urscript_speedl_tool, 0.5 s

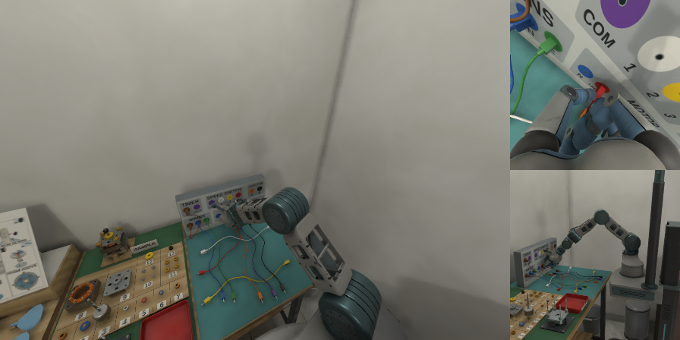R -148 683 665, -30 72 63, 90 0 43, 1, tips 0 -10 157, -23 0 94, 0 10 157, 17 0 122. Base. Camera 761, 0 51 86, 100 0 0

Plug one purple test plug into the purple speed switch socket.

speedl(in_tool([0.000, 0.000, 0.001, 0.00, 0.00, 0.00]), a=5)
rq_move(213)
set_thumb([0.000, -0.030, 0.008])
set_index([0.000, 0.000, 0.000])
set_middle([0.000, 0.029, 0.011])
set_ring([0.000, 0.000, 0.000])
set_base([0.002, 0.000, 0.001])
